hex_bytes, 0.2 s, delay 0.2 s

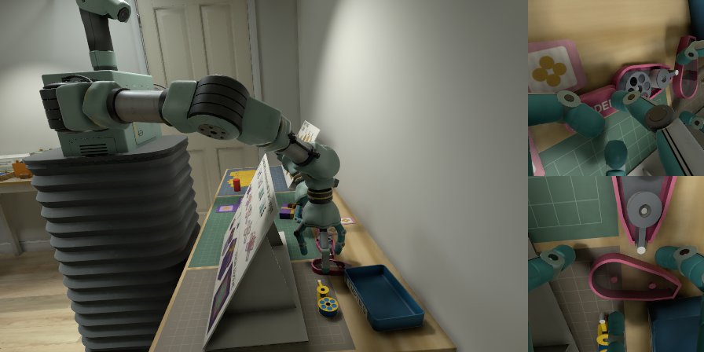R 121 410 631, 2 100 -3, 83 -3 -55, 85, tips 0 -49 146, 41 24 147, -47 27 147. L 147 409 777, 24 76 -60, 28 -65 -71, 11, tips 0 3 148, 16 -10 108, -16 -10 108. Base. Camera 443, -2 29 96, 100 7 0

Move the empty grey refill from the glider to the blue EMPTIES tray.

84F7CC7F78077ECBE868F8008008008008008008008008007FF7FE7FB800800800E858007EC7FC800800800800800800800800800
